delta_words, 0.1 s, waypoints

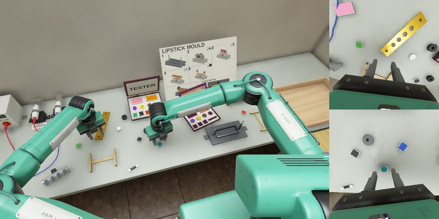R -26 843 462, 0 100 -1, 89 0 46, 42. L -316 816 478, 0 100 -1, 86 0 52, 41. Base. Camera 886, 0 80 61, 100 0 0

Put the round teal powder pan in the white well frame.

R down 6 tipaway 0 L left 50 near 10 cw 4 B500500500
